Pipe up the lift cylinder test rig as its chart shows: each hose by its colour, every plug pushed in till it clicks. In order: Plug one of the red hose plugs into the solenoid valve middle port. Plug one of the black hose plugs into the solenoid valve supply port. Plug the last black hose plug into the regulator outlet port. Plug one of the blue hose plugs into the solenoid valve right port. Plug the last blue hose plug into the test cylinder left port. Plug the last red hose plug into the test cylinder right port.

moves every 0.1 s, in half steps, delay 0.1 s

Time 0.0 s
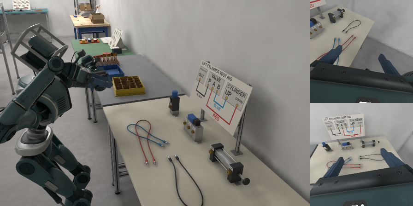C526 R453604511588541523532485407110e365626452 L427648600550551430419499442110e404677687

hold
B504501502
B514504509
B527508517
B540512525
B550515532
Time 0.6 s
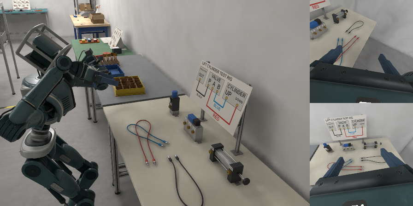C526 R462604518587541527535485408110e373626455 L433648605552551432421499439110e407677690

B556518537
B559519538
B559519538
B556517536
B548515531
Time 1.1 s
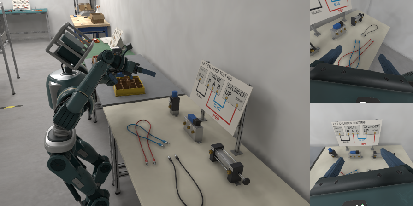C526 R498604549583541538547485413110e417626473 L458648632561551439430499429110e419677711

B538512525
B526508517
B513504509
hold
hold
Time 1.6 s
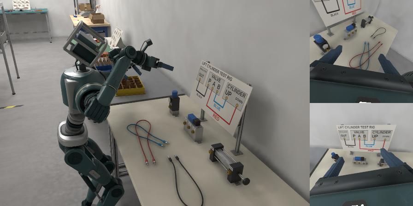C526 R515604567580541543553485417110e443626488 L469648646564551443435498424110e426677725

hold
hold
hold
hold
R496524495500500500495 L501502523501496502500
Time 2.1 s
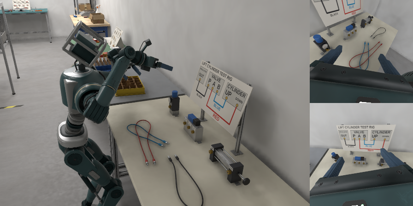C526 R514604566580541544553485417110e443626488 L468648646565551443435499424110e425677725

R491550492500500500485 L502506548504492505500
R487574488 L501510575507486508500
R484588485500500500488 L500514595509482511500
R498592476e584674539 L497518603508480512500
R514590464500500500488e558668555 L492520607508480512500
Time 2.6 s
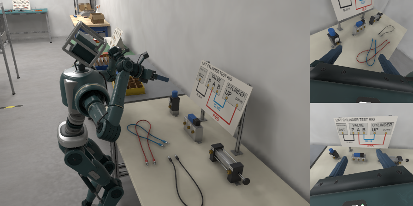C526 R511618563580541544553485417086e454649488 L468650660567557452442499419110e415677731

R526592451 L483524609508480512500
R531592444498502501493 L476528610508480512500e409506520
R532590446498506504500 L468536607509480513500
R532580451497512505496 L461542602507478515500
R533560461497522505500 L453548596507476515500e410518496
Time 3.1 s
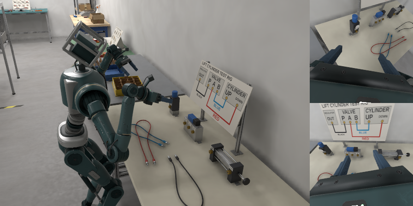C526 R518642552580541544553485416068e459689503 L464657689567567468458499409110e391679738

R536538471497530508500 L448552593507476518500e411518489
R537528481498536513500 L452550594507476518500e417512487
R535528488498538513495 L457544598506476516500e427504486
R530532498499538511500 L468536586505480515500e444500490
R526536506499538511497 L478524566503486510500e459490496
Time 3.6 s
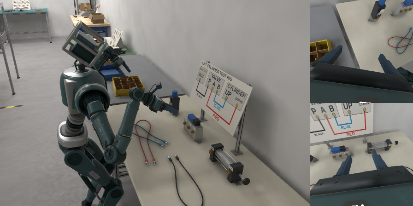C526 R527653545585548521530487406059e456691502 L451670715562577486478499402110e369683735

R520540514500538513500e519442476 L489514539502492506500e476490500
R514544519502538511497e517418467 Le489494499
R505548522503536510500e521422479 L500500503501498502500
R497554521503536510497e535452504
R489556520505536512500e544484523
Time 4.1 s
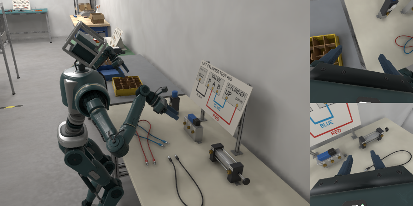C526 R532664548582557492497489401053e461675496 L448673724558581491485500401110e363681735

R482556518505536512497e544504533
R475552514506534510500e536510532
R474546509505530509500e526496518
R474542507504526507497e521462506
R473538502504526507500e518434493
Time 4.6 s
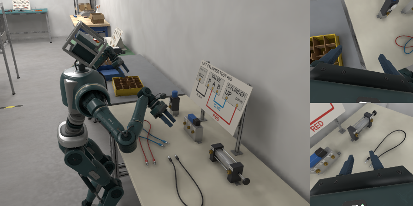C526 R526679552569565468464493407044e471673502 L448673724558581492485500401110e363681735

R469540498507528508500e513430491
R466542495507530508497e514434498
R461544491508532509500e513444502
R457542487509534508497e510450505
R452544484509536508500e507460502
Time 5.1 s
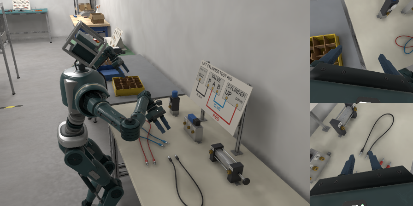C526 R517690551554571455440495420038e475657502 L448673724558581491485500401110e363681735

R450542482509538508497e505476503
R447540482511538506500e500488497
R446538480510538505497e498494494
R446536480510536505500e492502494
R447534482511536504497e488506489
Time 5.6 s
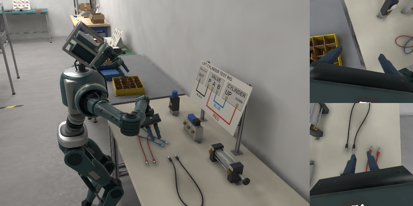C526 R504701546533578447417498444032e475651502 L448673724558581491485500401110e363681735

R446532483513538502500
R450528485511536504500
R461522489508528503500
R475516492506520500500
R486508496
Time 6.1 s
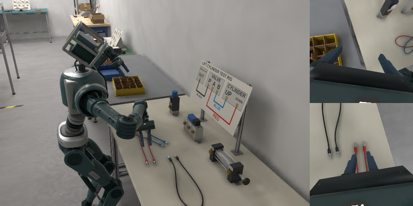C526 R491708542516584447404500471029e472652499 L448673724558581491485500401110e363681735

hold
hold
hold
R503512492501502502500
R506526482500504500500
R505542469500506500500
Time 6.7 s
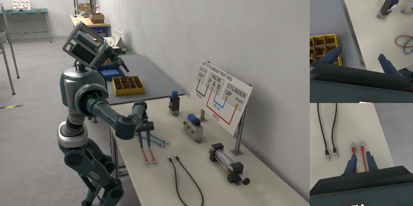C526 R491710542514584448403500474029e470653498 L448673724558581491485500401110e363681735

R506554464500508500500
R505556466500508500500
R503552476
R502542487
R502532493
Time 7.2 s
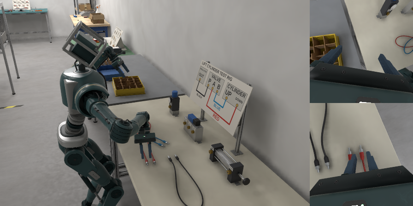C526 R492723534511584447402500480029e466655494 L448673724558581491485500401110e363681735

R500522497
R499514498
hold
hold
R499510498
R499506498503502500471
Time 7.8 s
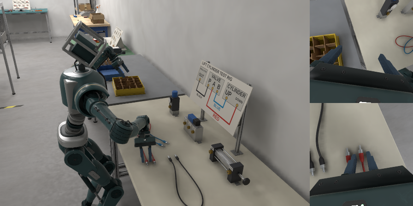C526 R492726533511583446402500480029e466656495 L448673724558581491485500401110e363681735

hold
hold
hold
hold
hold
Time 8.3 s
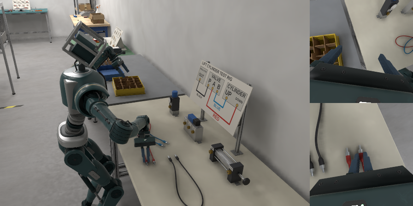C526 R492726533511584447402500481013e466656494 L448673724558581491485500401110e363681735

R502504499
R504494499500498500500
R507478499500496500500
R514458501500490500500
R525446505500480500500
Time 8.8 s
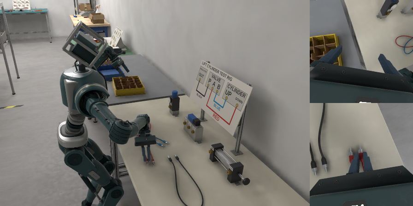C526 R493724533512584447402500478012e465656494 L448673724558581491485500401110e363681735

R539444511500470500500
R548448519500464500500
R547454530500462500500
R542462540500462500500
R537474550500462500500e530490519
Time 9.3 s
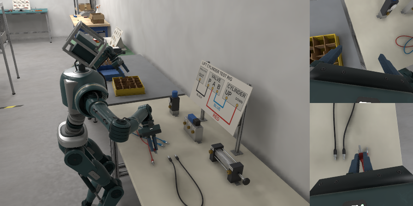C526 R504710538526584453413500451012e464653493 L448673724558581491485500401110e363681735

R531484555500460500500
R527492556500460500500
R524498556500460500500
R523500554502462499500
R520500554502462499500
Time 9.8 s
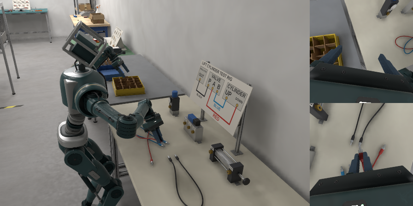C526 R511707552541584465436499423012e472652499 L448673724558581491485500401110e363681735

R519500555500460500500
R517500554500460500500
R523500554500460500500
R526500554500462500500
R531502558502462499500e517494514
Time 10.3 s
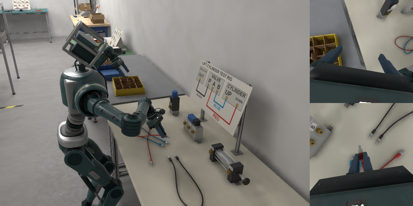C526 R517707567551584482468499405012e476652503 L448673724558581491485500401110e363681735

R534502558503460500500
R535502557501460502500
R535504557500460500500
R535504557500462500500
R537504555502462499500
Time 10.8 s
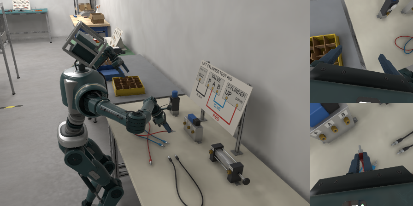C526 R526708582554584501503499400012e481651508 L448673724558581491485500401110e363681735

R540508550502462499500
R543514547500464500500
R545520540500474500500e519500526
R543522532501484502500
R535518520500492500500
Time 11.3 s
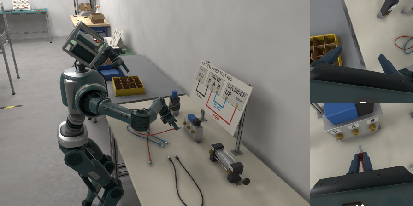C526 R537710593552584516531499405012e486652514 L448673724558581491485500401110e363681735

R523512512 L500500500
R511506504502500499500
hold
hold
hold
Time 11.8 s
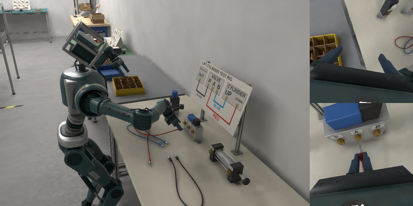C526 R542713596551584519534500406012e488653517 L448673724558581491485500401110e363681735

R507500502
R515498503
R520498504
R521498506
R517500504
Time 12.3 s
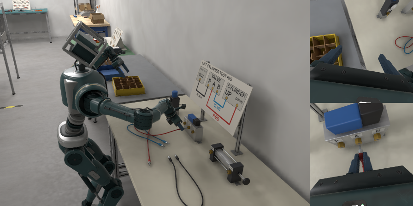C526 R545713597551584519534500406012e489653519 L448673724558581491485500401110e363681735

R511500504
hold
hold
hold
R511498504
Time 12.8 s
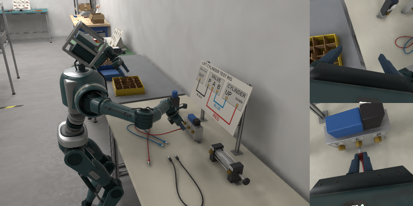C526 R547713597551584519534500406012e490653520 L448673724558581491485500401110e363681735

R518496506
R522494507502500496500
R524494506502500493500
R528492508503500492500
R531490508505502490500
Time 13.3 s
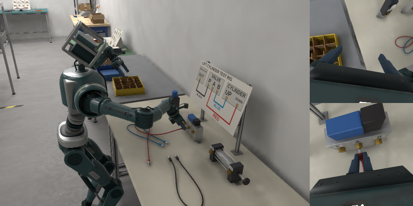C526 R548713598551584518534500406012e490653521 L448673724558581491485500401110e363681735

R524488506
R524490506
R514492504500500494500
R506496500500500497500
R497498500
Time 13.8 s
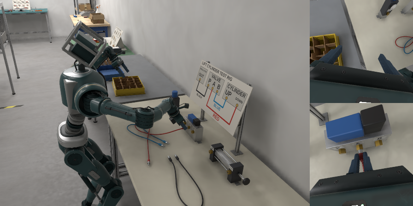C526 R549713598551584518534500406012e491653522 L448673724558581491485500401110e363681735

R493498498500500500500
R493498498
hold
hold
R497498500
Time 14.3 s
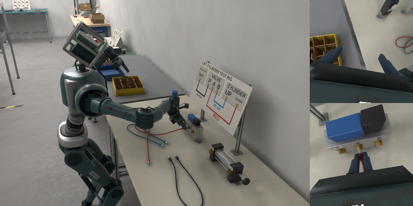C526 R549713598551584518534500406012e490654521 L448673724558581491485500401110e363681735

R501498502500500500515
hold
hold
hold
hold
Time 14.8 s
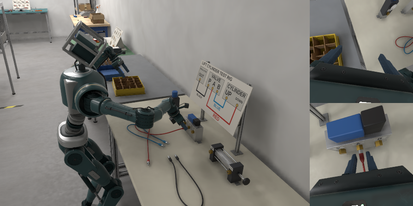C526 R549712598551584519534500406027e490654522 L448673724558581491485500401110e363681735

R496492498e498490494
R489480494500498500500e496484493
R480464489500494500500
R472454479500488500500
R473456468500480500500
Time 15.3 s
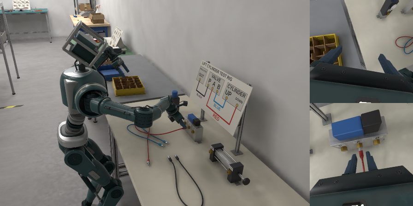C526 R546707597551584520537500407027e489651519 L448673724558581491485500401110e363681735

R475468458500470500500
R480484449500464500500
R484496442500462500500
R486504438500460500500
R488508437502460499500
